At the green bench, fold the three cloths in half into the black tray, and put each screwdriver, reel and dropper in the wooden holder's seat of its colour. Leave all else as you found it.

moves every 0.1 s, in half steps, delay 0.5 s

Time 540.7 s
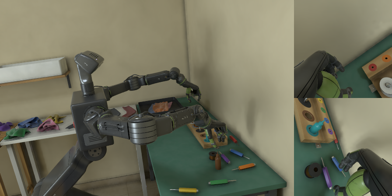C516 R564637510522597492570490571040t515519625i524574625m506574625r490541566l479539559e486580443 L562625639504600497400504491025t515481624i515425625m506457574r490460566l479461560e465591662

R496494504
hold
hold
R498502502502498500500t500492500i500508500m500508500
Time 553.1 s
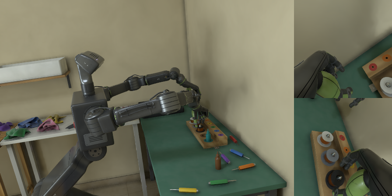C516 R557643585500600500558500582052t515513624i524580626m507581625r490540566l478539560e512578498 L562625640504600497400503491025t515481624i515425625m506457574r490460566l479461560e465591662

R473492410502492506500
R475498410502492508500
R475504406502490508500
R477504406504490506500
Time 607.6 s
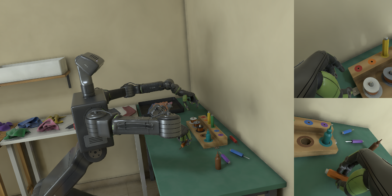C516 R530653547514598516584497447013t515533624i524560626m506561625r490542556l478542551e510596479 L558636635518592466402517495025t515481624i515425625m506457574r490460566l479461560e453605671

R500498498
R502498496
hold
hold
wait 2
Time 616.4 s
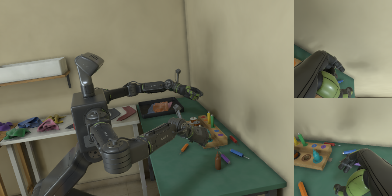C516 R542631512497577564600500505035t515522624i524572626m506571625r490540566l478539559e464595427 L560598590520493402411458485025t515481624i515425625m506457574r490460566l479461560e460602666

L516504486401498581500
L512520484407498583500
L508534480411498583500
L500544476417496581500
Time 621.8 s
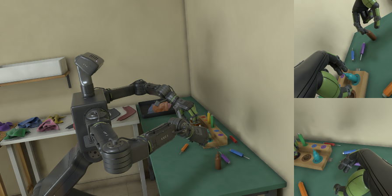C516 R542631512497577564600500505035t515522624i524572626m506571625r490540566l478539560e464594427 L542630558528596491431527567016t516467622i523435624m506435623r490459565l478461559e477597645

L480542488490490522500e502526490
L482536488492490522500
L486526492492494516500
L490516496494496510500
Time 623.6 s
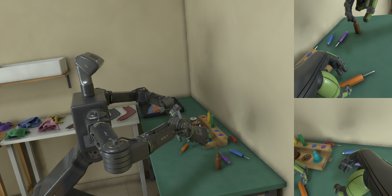C516 R542631512497577564600500505035t515522624i524572626m506571625r490540566l478539559e464594427 L532650551491596475414505550031t515476624i524430625m506430625r490460566l478461560e478608642

L500508502
L498508502
L498510500
L498510500
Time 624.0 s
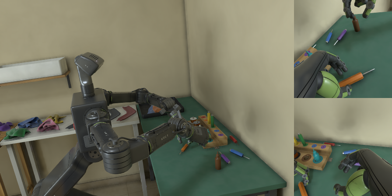C516 R542631512497577564600500505035t515522624i524572626m506571625r490540566l478539559e464594427 L532653551490597476414504551031t515476624i524430625m506430625r490460566l478461560e478609641

L498508502
L498508502
L498508502
L498508500
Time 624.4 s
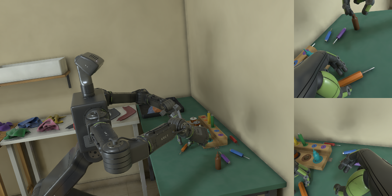C516 R542631512497577564600500505035t515522624i524572626m506571625r490540566l478539559e464594427 L532655551490597476414504551031t515476624i524430625m506430625r490460566l478461560e477610641

L498510500
L498510502
L498498502
hold
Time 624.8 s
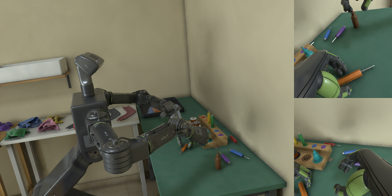C516 R542631512497577564600500505035t515522624i524572626m506571625r490540566l478539560e464594427 L532658551490597476414504551031t515476624i524430625m506430625r490460566l478461560e477612641

Lm500500501
hold
hold
hold
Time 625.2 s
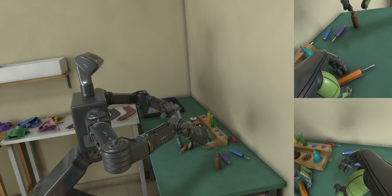C516 R541631512497577564600500505035t515522624i524572626m506571625r490540566l478539559e464594427 L532659551490597476414504551031t515476624i524430625m506430625r490460566l478461560e477613640

Lt500496500i500504500m500505500
hold
Lt500496500i500504500m500506499
L496500502t500496500i500504500m500506499
Li500504500m500505500
Lt500497500i500504500m500504500
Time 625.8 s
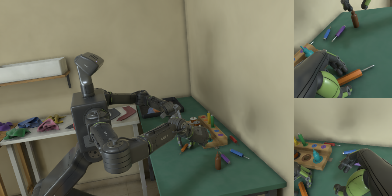C516 R542631512497577564600500505035t515522624i524572626m506571625r490540566l478539559e464594427 L532658551490597476414504551031t515476624i524430625m506430625r490460566l478461560e477613640

Lt500497500i500504500m500505500
Lt500496500i500504500m500505500
Lt499500500i499500500m500501500
Lt500495498i499502499m500503498r500500499l500500499
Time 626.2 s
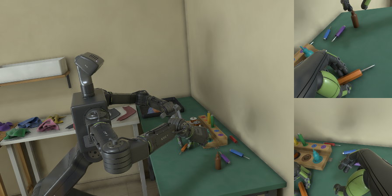C516 R542631512497577564600500505035t515522624i524572626m506571625r490540566l478539559e464594427 L532658551490597476414504551021t515471624i524435625m506436625r490460566l478461560e477613640

Lt501489496i499504498m500505497r500500497l501500497
Lt501486496i499506498m499507497
Lr500500497l501499497
Li499506498r500500497
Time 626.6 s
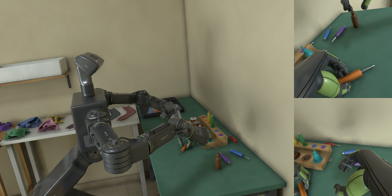C516 R542631512497577564600500505035t515522624i524572626m506571625r490540566l478539560e464594427 L532658551490597476414504551015t515469625i524439626m506438626r490460566l478461560e477613641

Lr500500497l500500498
Lt501489496r500500497l500500498
hold
L498494502r500499497l500499498
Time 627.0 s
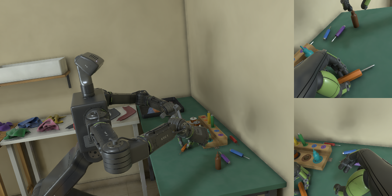C516 R542631512497577564600500505035t515522624i524572626m506571625r490540566l478539559e464594427 L532658551490597476414504551013t515467624i523439625m506439625r490460564l479461557e477613641

L498486504
L502468510502502494500
L504450516506506488500t501490498i500505499m500505498r499499498l500499498
L504438522508510484500t500492498i500504499m500504498
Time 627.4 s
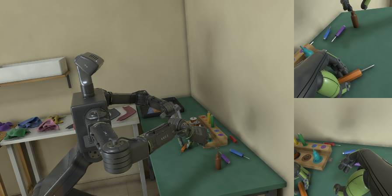C516 R542631512497577564600500505035t515522624i524572626m506571625r490540566l478539560e464594427 L532658551490597476414504551013t515467624i523439625m506439625r490460560l479460554e477613641

L506432530512512480500r500499499
L508430536514514476500r500498499
L510436540514516474500m500504499
L510444540516518472500e488460526
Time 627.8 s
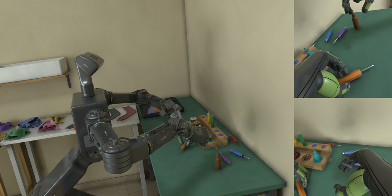C516 R542631512497577564600500505035t515522624i524572626m506571625r490540566l478539559e464594427 L533654552493597478415506552013t515467624i523439625m506439625r490459557l479459552e477611641

L512450540516518472500
L512458540516516472500
L514466540514516472500
L516472540514516472500
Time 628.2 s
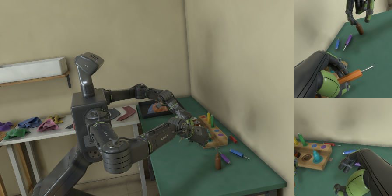C516 R542631512497577564600500505035t515522624i524572626m506571625r490540566l478539560e464594427 L535640559507599487422514561013t515468624i523440625m506439625r490457556l478458551e476603646

L516476540516516472500
L516476540516518472500
L516476540516518472500
L516478542516516472500
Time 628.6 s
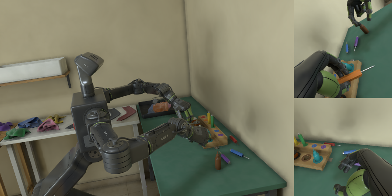C516 R542631512497577564600500505035t515522624i524572626m506571625r490540566l478539559e464594427 L539630568527596496435521573013t515468624i523440625m506439625r490457555l478458551e473596652

L516480542514516472500
L518480542514516474500
L518480542516516472500
L520482540516516472500
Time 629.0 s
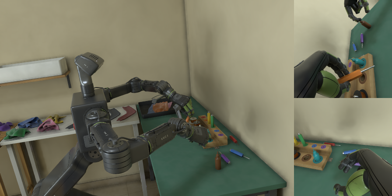C516 R542631512497577564600500505035t515522624i524572626m506571625r490540566l478539559e464594427 L544625577547588502450524583013t515468624i523440625m506439625r490457555l478458551e469594658

L520486540516518472500
Re500500498 L524494540516518472500e482492516
L530502540514518472500
L532506540514518472500
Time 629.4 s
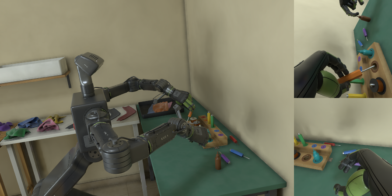C516 R542631512497577564600500505035t515522624i524572626m506571625r490540566l478539560e464594427 L549620586565576505466523591013t515468624i524440625m506439625r490457555l478458551e464593663

L534512540516516472500
L538516540516516470500e498560500
L538520538516516472500e504590490
L536528534516516476500e504590482
